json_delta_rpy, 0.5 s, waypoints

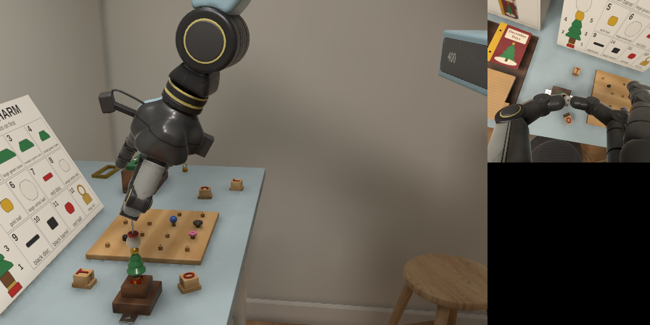R 682 100 972, 48 -8 -87, 12 -98 15, 8, tips 0 -18 158, 30 109 169, 0 12 160, -30 109 169. Base. Camera 482 778 1261, 4 -95 -31, -100 -4 0

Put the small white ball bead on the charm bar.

{"arm": {"position": {"x": 0.0, "y": 0.1, "z": -17.0}, "rotation": {"roll": 0.0, "pitch": 0.0, "yaw": 0.1}, "grip": 0.00, "thumb": {"thumb_x": 0.0, "thumb_y": 2.5, "thumb_z": -1.2}, "index": {"index_x": 0.0, "index_y": 0.4, "index_z": -0.2}, "middle": {"middle_x": 0.0, "middle_y": -2.9, "middle_z": -1.3}, "ring": {"ring_x": 0.0, "ring_y": -0.4, "ring_z": 0.2}}}
